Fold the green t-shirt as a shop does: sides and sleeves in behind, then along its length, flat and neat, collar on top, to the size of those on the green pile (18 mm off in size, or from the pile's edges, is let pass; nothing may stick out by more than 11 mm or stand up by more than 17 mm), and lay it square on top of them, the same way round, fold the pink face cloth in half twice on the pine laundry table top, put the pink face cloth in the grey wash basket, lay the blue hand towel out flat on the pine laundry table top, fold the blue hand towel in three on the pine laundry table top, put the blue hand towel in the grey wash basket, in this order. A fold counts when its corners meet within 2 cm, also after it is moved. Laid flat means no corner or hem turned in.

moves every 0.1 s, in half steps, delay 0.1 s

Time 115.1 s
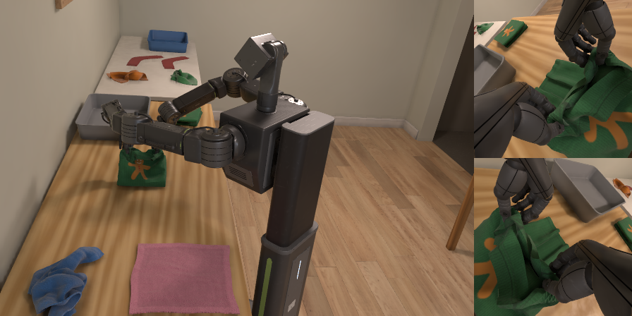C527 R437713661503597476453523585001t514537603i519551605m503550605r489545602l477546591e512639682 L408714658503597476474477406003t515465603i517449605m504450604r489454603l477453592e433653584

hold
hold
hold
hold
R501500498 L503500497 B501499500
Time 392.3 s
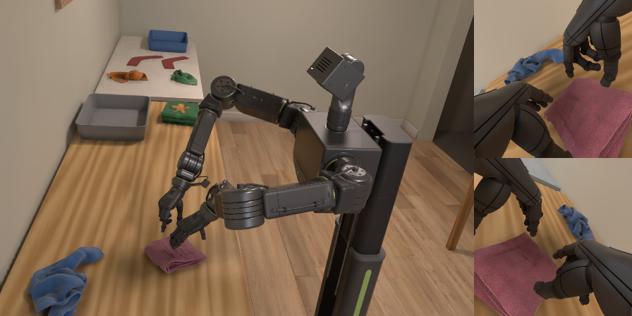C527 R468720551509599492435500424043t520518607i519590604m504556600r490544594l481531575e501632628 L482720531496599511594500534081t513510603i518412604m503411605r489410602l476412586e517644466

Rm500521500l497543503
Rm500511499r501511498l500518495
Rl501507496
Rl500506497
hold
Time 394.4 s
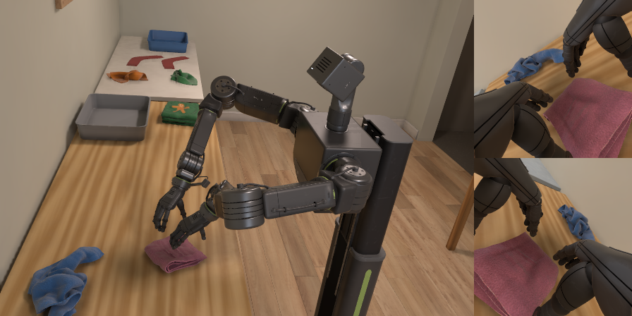C527 R468720551509599492435500424081t513490603i518588604m504589605r490590602l476587586e501632628 L482720531496599511594500534081t513510603i518412605m503411605r489411602l476412586e517644467

R495522489498496500500t500508501i500493500r500497500l500498501e493524487 L495520495t500492501i500504500m500506500r500506500l501504502
R496528491500496498500t500505500m500491500r500495500l500498501e493528489 L495526495502498501500i500504500m500506500r500506500l500504502
R498532492500496498500t500500499i500498499m500495500r500495500l501496502e494538493 L495530495i500505500m500506500r500506500
R499534494t500502499i500498500m500495500l500496502e495548497 L497534497t500497499i500506500m500505500r500505500l500503501
R499536496t500504500m500495500r500496500l500497501e499548502 L500536498t500497500i500505500m500504500l500503501
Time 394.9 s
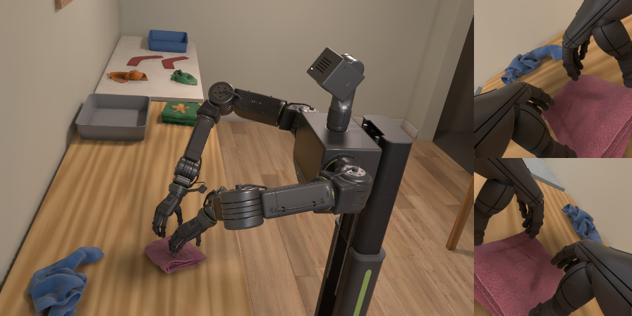C527 R467726549510599491438500422068t513499605i518578605m504581605r490580602l477581589e500638626 L480726530495599513594500535068t513500605i518419605m504420605r490420602l477419589e516646468

R502534500t500507501i500495501m500498500l500498501e500544500 L502534500t500494500l500503501e499518502
R504534499t500502500i500499500m500498500e500536498 L504534501t500499500e499528506
R504528501t500506500i500497500m500499500e499526494 L502526501l501503501e499522506
R504524501t500513499i500494500m500496500e499520494 L504524501e499520506
R504514501t500498500i500501500m500499500e499512494 L504514499
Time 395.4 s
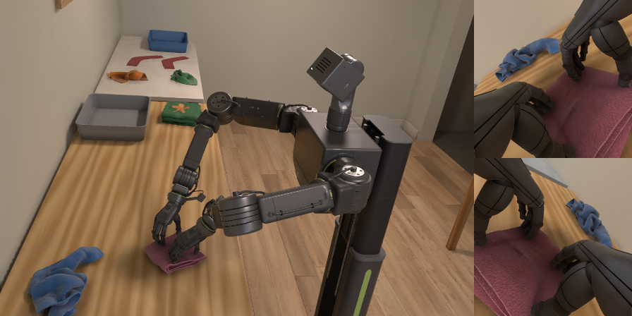C527 R466734549511599491438500421058t513505605i518574605m504577605r490577602l477578591e500647626 L480734530495599513594500535060t513496605i518424605m504424605r490423602l477423591e516651469

R502506500t499494500i500503500e499508496
R502502500t499489500 L502502500m500501500
Rt499492499
hold
Rt500498500r500498500l500498501 Lt499501500
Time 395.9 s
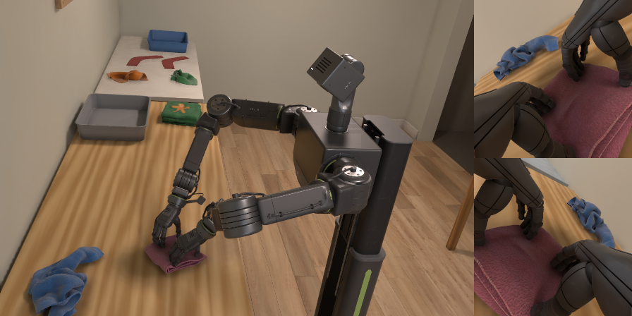C527 R466736549511599491438500421061t513502605i518575606m504575605r490577602l477578591e500648626 L480736530495599513594500535061t513497604i518424605m504424605r490423602l477424591e516652469

Rt500507501i500497500m500498500r500493500l500494501
R504502499t500513501i500494500m500496500 L502502500m500501501
R504504499t500515500i500493500 L502506500
Rt500510499m500496500r500497500l500498500 L502506501
R502504500t500504499i500497500m500496500r500496500l500496500 L502506501m499501500
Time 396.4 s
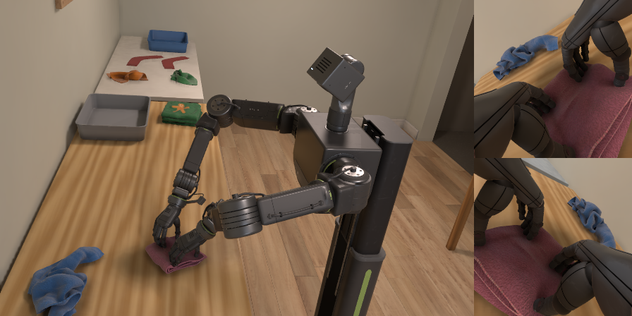C527 R466736549511599491438500421047t513512605i518570606m504573605r490570602l477571592e500649626 L480736530495599513594500535061t513497604i518424605m504424606r490423602l477424591e516652469

Rt500502499i500496499m500494499r499493500l500493500 L502506501
R502504500m500494500r499493500l500494500 Lm500502500
Rt500501500i500497500l500496500 L502504500
R504504501r500496500l500497500
R504504501m500498500 L502504500
Rt499501500m500498500r500497500l500498500
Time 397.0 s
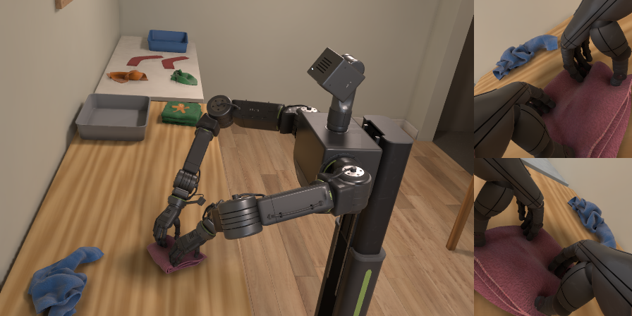C527 R466736549510599491438500421041t513513604i518566605m504567605r489562602l477563592e500649626 L480737530495599513594500535061t512497604i518424605m503424605r490423602l477424591e516653470

Ri500498500
Rm500498500l500499500
Rm500498500l500499500
hold
Rm500498500r500498500l500499500
Rt500504500i500497500m500497500 L502504501t500496500i500502500r500505500l499502501
R504506501t500508499i500495499m500496499 L504504501t501486500i500507500m500504500r500506500l499504501
Rt501513498i500493499m500495499l500499500 Lt501475498i500513500m500507500r500506500
Rt501516497i500491499m500494499r500498500l500498500 L507506503t502471495i499515499m500510499r500505500l500504500
R503504503t501516496i500491498m500494499r500498500 Lt501477495i499514498m500511499r500507500l500506500
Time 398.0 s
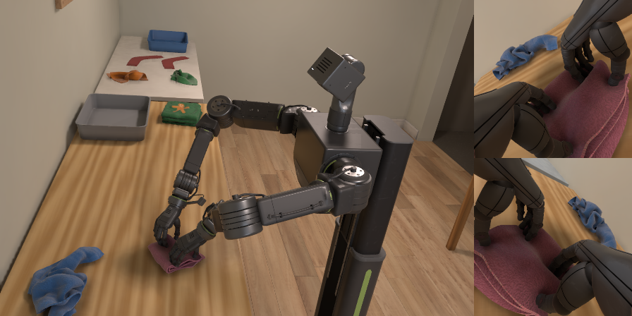C527 R467737549510599491438499421032t513518604i518561605m504563604r489558602l476560592e500650626 L480737530495599513594501535047t513487605i518430605m503426605r490428602l477428592e516653470

Rt500509498i500493499m500495500r500497500l500497500 L507504503t500490497i500511498m500511499r500510500l500510500
R505504503t499504499i500495499m500496500r500496500l501496500 Lt500497499i500508499l500506500
R505506503t499500500i500497500 L508504500t499505501i500502500m500504500r500502501l500501500
R505506503t499500501 L508504500t499512503i500497501m500500501r500497500l500496500
Rt499499501i500498500m500498500r500497499l500499500 L508504500t499515503i500495501m500499501r500495500l500495500
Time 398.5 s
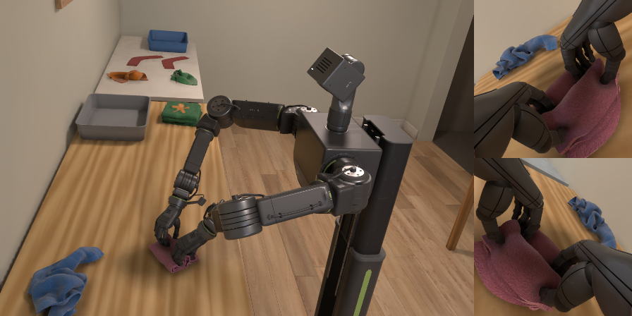C527 R467737549510599491438499421020t514525603i518557605m504558605r489555603l477556592e500650627 L481737531495599513594501535024t514473602i518439605m504435604r490438602l477437592e516654470

R505506503t499503500i499496500m500497500l500499500 L508504500i500498501m500502501r500498500l500498499
R505506505t500506499i499495499m500496500l500498500 L506506501t498509501i500499500
Rt500510497i499492498m500495499r500497500 L506506501t498504500i500502500m499506500r500502500l500503500
Rt500509498m500495499l500498500 L507506503t499496499i500503499m499502499r500504500l500504500
R505508503t500513496i500490498m500494499 L509506502t500487498i499507499m500503499r500506500l500505500
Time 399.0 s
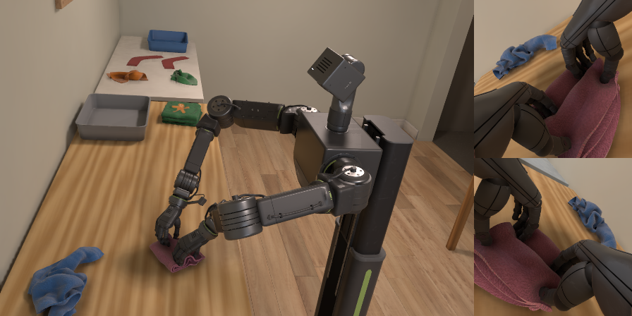C527 R467737549510599491438499421019t514525603i517556605m504557605r489554602l477553592e500650627 L482737531495599513594501535039t513486605i518436606m504433606r490435602l476434591e516654470

R505506503t500513496 L509506502t501478495i499511498m500505499
R505506505t501520493i500487497m500492498r500497500l500499500 L508506500t502473492i499514497m500507499r500503500
Rt501518493r500496499l500498500 L506506501t502478492i500514497m500508499r500503500l501502500
Rt501520492i499486495m500491497 L508506500t502483493i500515496m500508499r500504500l501503500
R505508503r501496499l500498500 Ll500503500
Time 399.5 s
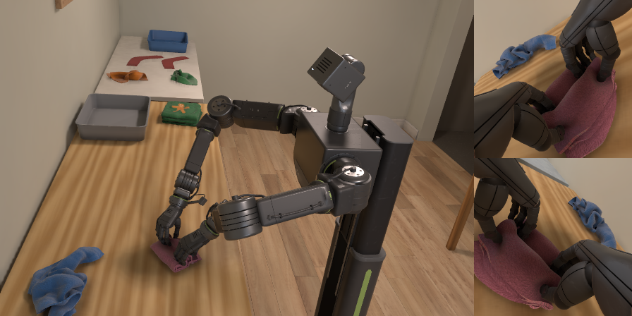C527 R467737549510599491438499421014t514528603i518554605m504555605r489552603l477551592e501650628 L483737531495599513594501535018t514469602i518440605m504436604r490440602l477439591e516654470

R505506505t501521491i499485495m500491497r501496499 L509506502t501484494i499515496m500508499r500504500l500503500
Rm500491497 L509506502i499516496l500503500
L509506502t501484493
R503508505t501522491m500491497r500496499l500499500 L511508502t501484493m499508498r500504499l500502500
Ri499485495m500490497 Lt501483493i499517496
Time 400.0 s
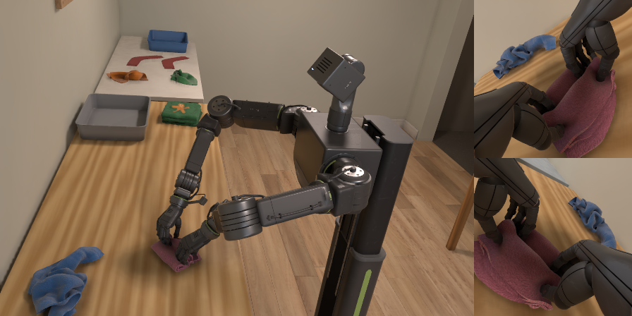C527 R468737550510599491438499421013t514529603i518553605m504554605r489551603l477550592e501650628 L483737532494599513594501535016t514468602i519441605m504438605r490442603l477443592e516654470

R505506505r500495499 L511506502
Ri499484495r501495498l500499500 Lm500509498l500501500
R504508507t502523490r501495498 L510508500t501483492r500504500
Rm500490496r501495498l500499500 L510508500t501482492i498518495l500501500
R504508507i500484494l500499500 L511508502l500501500
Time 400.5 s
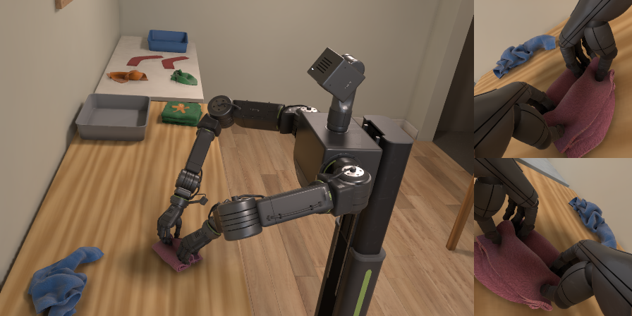C527 R468737550510599491439499421012t514529603i517553606m503554606r489550602l477548592e501650629 L484737532494599513594501535016t514468602i519441606m504439605r490444602l477445592e516655470

R504506507502500500500 L511506502
L510508500m500509498
R501508506 L510508500r500503499
Rm501490497 Ll500501500
hold
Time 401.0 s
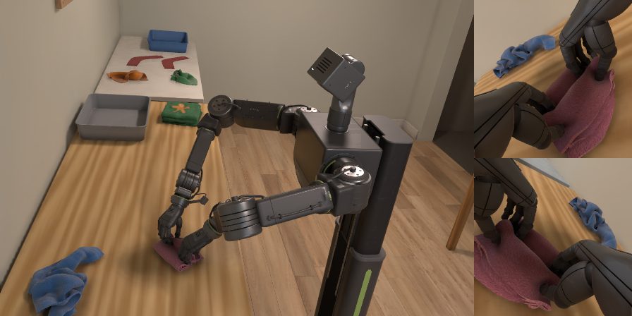C527 R469737550510599491439499421012t515528604i519552606m503553605r490549602l477547592e501650629 L485737532494599513594501535015t514468602i518441606m504439605r490445603l477446592e516655471

R501506506 Lr500503499
Rl500499500
hold
Rt500524489
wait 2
R503502503 L504502499
R502496501 L504496499
R502490501i498484494m500490496 L502490500
R502484501 L502484500
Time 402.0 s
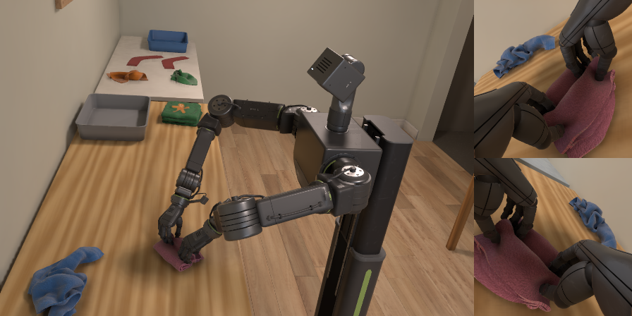C527 R469736550510599491439499421011t515528604i519552606m504552606r490549602l476546592e501650629 L485736532494599513594501535015t514468603i518441606m504440605r490446603l477447592e516655471

R502476501 L504478499t502481492i499518495m500508498r500503500
R502472501 L504474499
R502470501t501525489 L503470497t502480491i500518494m500508498l500501500
R502470500 L501470498i500519494r500503499
R502472500 L501472498m500508497e500480498
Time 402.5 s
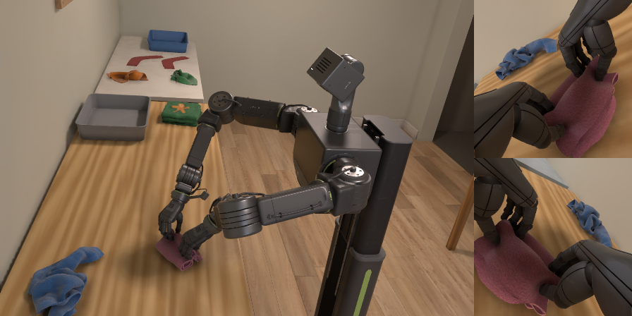C527 R469732551511599491439500421011t515528604i519551605m504552606r490548602l476546592e501646630 L485732533495599513594500535014t514468603i517442606m503442605r489447603l476447592e516652469

R502474500i498484494m500490496 L502474500l500501500e499478496
R500478502 L502478500m500508497e498478500
R502482501l500499500 L504482499e497478505
R500488502 L504488499e497480505
hold
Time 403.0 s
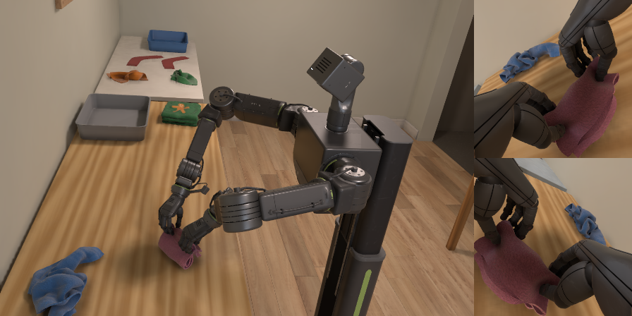C527 R469726550511599491439500421010t515528604i518551605m503551606r490548602l476546592e502642631 L485727533495599513594500535013t514468603i518443606m503442605r489448603l476448591e516647469

hold
L501498498500498500500
Lt501479490
R502496501 L501496498
R500480502500504500500 L500482498500502500500
R499464502500506500500 L496466499500506500500
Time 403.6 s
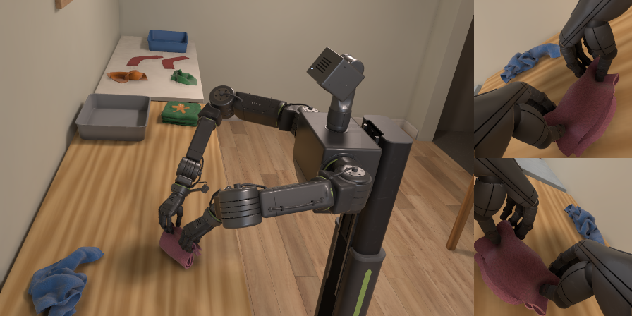C527 R469726550511599491439500421010t515528604i518551605m503551606r490548602l476545592e502642631 L485726533495599513594500535013t514468603i518443606m503442605r489448603l476448591e516646469

R497450503500510500500 L489450498500510500500
R495442505500512500500 L485442499500512500500
R490438509500516502500 L480438501500514500500e509452486
R486436511500518502500t502526489 L472436503500518500500r500503500e510450489
R479436515500522500500 L463436507500522500500
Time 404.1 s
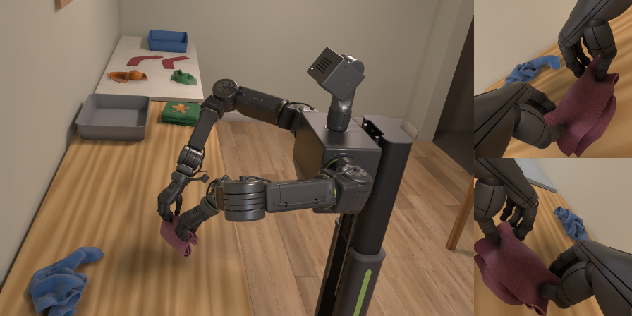C527 R467714552510599490432499427010t514528604i518551605m503551606r490548602l476545592e503636634 L481714533497599514596499527013t515468603i518443606m503442605r489448602l476448591e517639466

R474436521500524500500 L453436511500524500500
R465440525500526500500i499484494m500490496 L446440515500524502500
R461448528502526500500e510468508 L440446516500526502500
R459456528500526500500 L441456518500526502500
R461464528500524500500i500484494m501489496l500499500 L443462518500524502500
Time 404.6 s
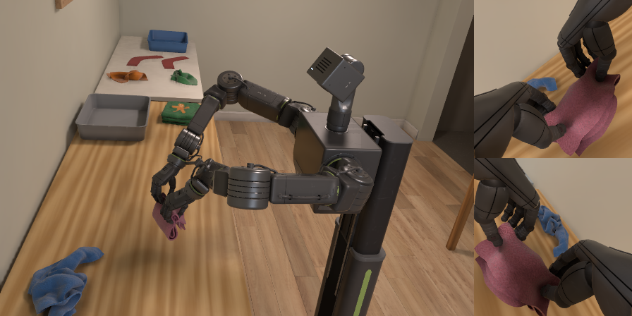C527 R459701557508599489419500441010t512528604i517550606m503551606r490548602l476545592e506630638 L470701536499599514600499508013t516469603i518443606m503443605r489449603l476448591e519630466

R463472525500522500500 L446470517500522502500e494490518
R469478524500518500500t504527488 L454478515500518500500e492492520
R479486515500512502500 L471486509500512500500t499479490
Ri499484494 L488494503
hold
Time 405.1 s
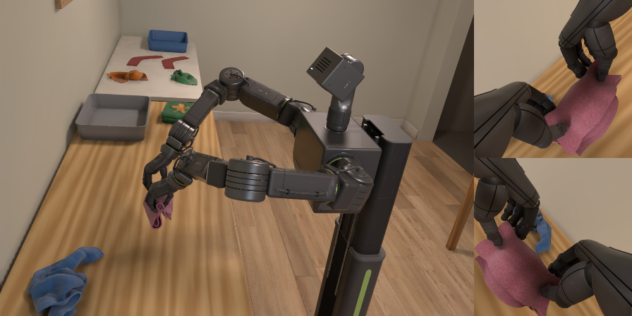C527 R452696562506599487412499453010t512528604i518550606m503551607r490548602l476544592e507627639 L459696539501599513600499494012t517469603i518444606m503444605r489450603l476448591e518627469

R502498500502502500500l501499500
Rt504528488m500489495
hold
hold
Ri497484493m501489495 L502498500
Rt504529487l500499500
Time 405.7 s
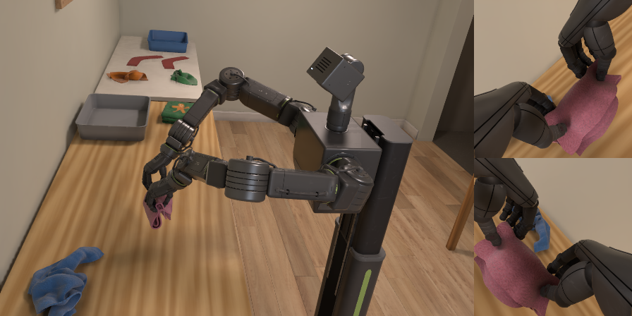C527 R452696562506599488411500454009t512528604i519549606m503550606r490547602l477543592e507627639 L459696539501599514600500494012t517468603i518444606m503444605r489450603l476448591e518627469

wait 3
B500499500
B501496500
B502491500
B503486499
B504482499
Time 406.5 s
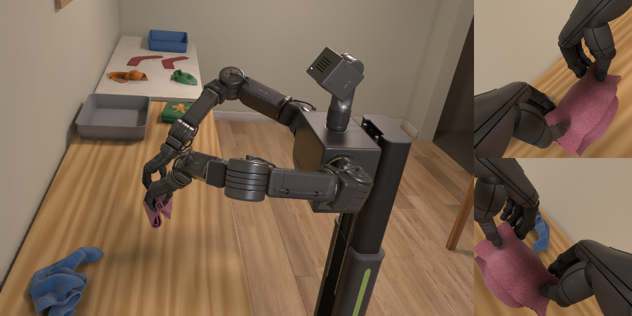C527 R451696563506599488411500454009t512528604i518549606m503550606r490547602l477542592e507627640 L459696540501599514600500494012t517468603i518444606m503444605r489450603l476448591e517627471

B504478499
B505474499
B506470498
B507466498
B508462498
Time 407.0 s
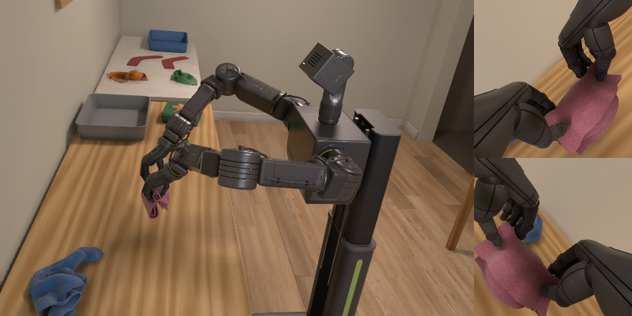C527 R447696576506599488411500454009t512528604i518549606m503550606r490547602l477542592e503627653 L454696554501599514600500494012t517468603i518444606m503444605r489450603l476448591e512627484

B509459498
B510455497
B510452497
B510449497
B511446497
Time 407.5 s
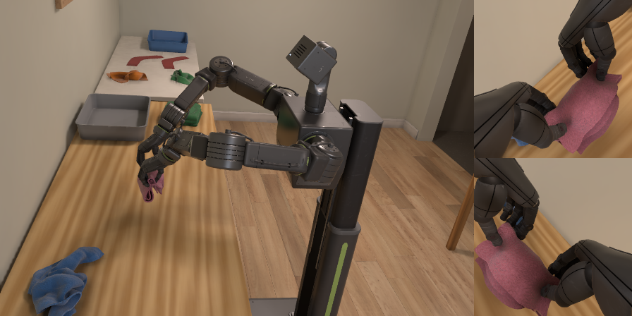C527 R439696600506599488411500455009t512528604i518549606m503550606r490547602l477542592e496627676 L446696577501599514600500493012t517468603i518444606m503444605r489450603l476448591e504627507

B512443497
B513440497
B513438497
B513436497
B513434496
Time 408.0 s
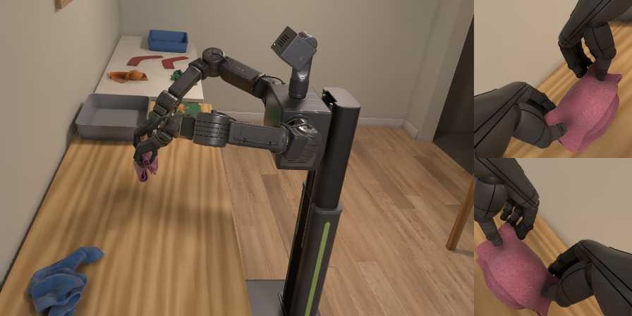C527 R429696632506599488410500456009t512528604i518549606m503550606r490547602l477542592e487627708 L436696609502599514600500492012t517468603i518444606m503444605r489450603l476448591e493627538

B514433496
B514432496
B514430497
B515429497
B515429496
